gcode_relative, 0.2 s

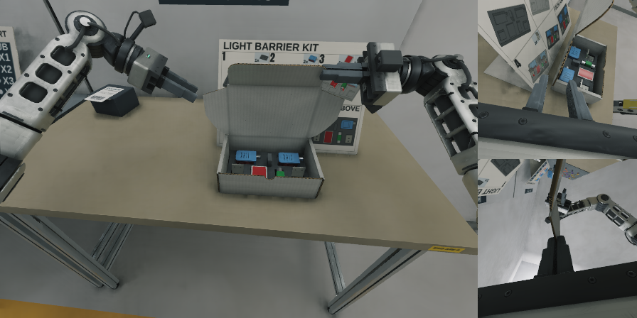R 560 -87 253, -8 100 1, -85 -7 -52, 2. L 551 203 193, 23 -79 -57, -96 -28 0, 30. Base. Head 10 42. Camera 122 14 394, 73 13 -67, 17 -98 0

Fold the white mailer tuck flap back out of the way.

T1 G91 G1 X-12.2 Y-0.9 Z-13.1 A1.7 B-22.6 C-0.6 S0.4
